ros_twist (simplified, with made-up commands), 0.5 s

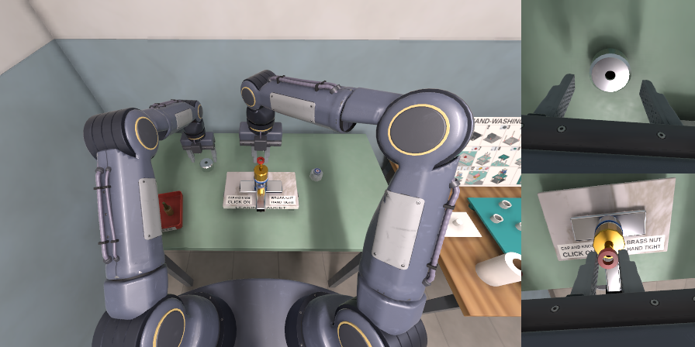R 483 -1 209, 0 0 -100, -2 -100 0, 23. L 616 224 58, 0 -1 -100, 1 -100 1, 76. Base. Head 0 52. Camera 49 1 691, 61 0 -79, 0 -100 0

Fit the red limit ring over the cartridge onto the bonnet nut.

right_twist: {linear: {x: -0.002, y: -0.002, z: -0.007}, angular: {x: 0.00, y: 0.00, z: 0.00}}
right_gripper: {position: 0.018}
left_twist: {linear: {x: 0.001, y: -0.004, z: -0.001}, angular: {x: 0.00, y: 0.00, z: 0.00}}
left_gripper: {position: 0.076}
cmd_vel: {linear: {x: 0.000, y: 0.000}, angular: {z: 0.000}}
head: {pan: 0.00, tilt: 0.00}
